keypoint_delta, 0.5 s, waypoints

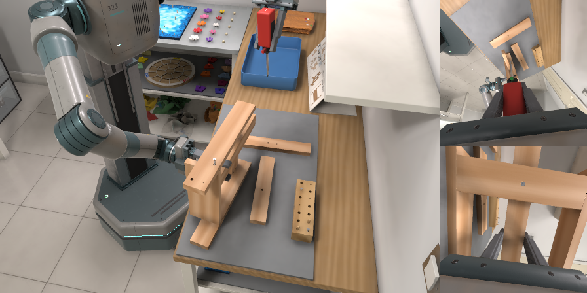R 12 869 764, 91 0 -41, 0 -100 0, 50. L 131 598 1027, -21 82 -54, 85 -11 -51, 42. Base. Camera 1818, -1 71 71, 100 1 0

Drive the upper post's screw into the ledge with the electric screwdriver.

R499498500501490500501510500 L463473361475504511497499508 B500500500
